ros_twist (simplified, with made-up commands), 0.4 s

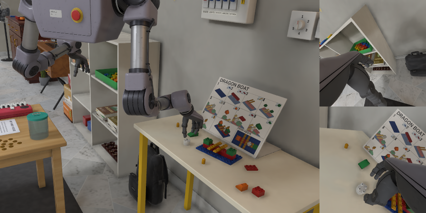R 325 -353 63, 0 0 -100, 94 -35 0, 53, tips 15 13 124, 24 80 125, 5 80 125, -11 40 65, -27 38 58. L 487 387 219, 0 0 -100, -100 0 0, 96, tips 15 12 123, 26 -105 124, 5 -106 125, -16 -106 122, -40 -102 103. Base. Camera -895 -684 647, 87 35 -34, 39 -92 5

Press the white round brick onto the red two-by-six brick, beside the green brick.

right_twist: {linear: {x: -0.002, y: 0.022, z: -0.020}, angular: {x: 0.00, y: 0.00, z: 0.00}}
right_gripper: {position: 0.052}
right_thumb: {thumb_x: 0.000, thumb_y: 0.003, thumb_z: 0.000}
right_index: {index_x: 0.000, index_y: 0.000, index_z: 0.000}
right_middle: {middle_x: 0.000, middle_y: 0.000, middle_z: 0.000}
right_ring: {ring_x: 0.000, ring_y: -0.001, ring_z: 0.002}
right_little: {little_x: 0.000, little_y: 0.000, little_z: 0.000}
left_twist: {linear: {x: 0.000, y: 0.000, z: 0.000}, angular: {x: 0.00, y: 0.00, z: 0.00}}
left_gripper: {position: 0.096}
left_thumb: {thumb_x: 0.000, thumb_y: 0.000, thumb_z: 0.000}
left_index: {index_x: 0.000, index_y: 0.000, index_z: 0.000}
left_middle: {middle_x: 0.000, middle_y: 0.000, middle_z: 0.000}
left_ring: {ring_x: 0.000, ring_y: 0.000, ring_z: 0.000}
left_little: {little_x: 0.000, little_y: 0.000, little_z: 0.000}
cmd_vel: {linear: {x: 0.000, y: 0.000}, angular: {z: 0.000}}
